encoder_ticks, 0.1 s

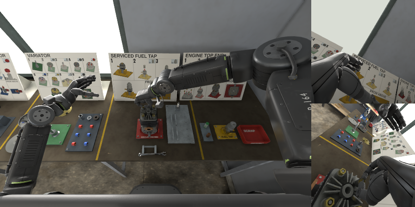R joints 98 18 -121 96 96 -24 -1, 479 57 181, 0 0 -100, 26 97 0, 0, tips 14 31 91, 16 49 92, 6 37 55, -8 34 50, -18 34 45. L joints -7 34 14 117 84 -37 33, 504 255 299, 38 -90 -22, -92 -35 -17, 81, tips 13 10 103, 18 -89 104, 3 -89 105, -11 -90 102, -24 -88 86. Torso joints 810. Base. Head 0 53. Camera 128 1 672, 60 0 -80, 0 -100 0
3162,2253,673,3142,3140,1777,2036,0,14,31,91,16,49,92,6,37,55,-8,34,50,-18,34,45,1972,2437,2204,3379,3007,1626,2420,81,13,10,103,18,-89,104,3,-89,105,-11,-90,102,-24,-88,86,810,0,0,2048,2047,2648

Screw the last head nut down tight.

3188,2243,641,3179,2945,1790,2334,0,18,54,73,20,27,75,6,38,53,-8,35,48,-18,34,43,1973,2437,2204,3378,3007,1626,2420,81,13,10,103,18,-89,104,3,-89,105,-11,-90,102,-24,-88,86,810,0,0,2048,2047,2648
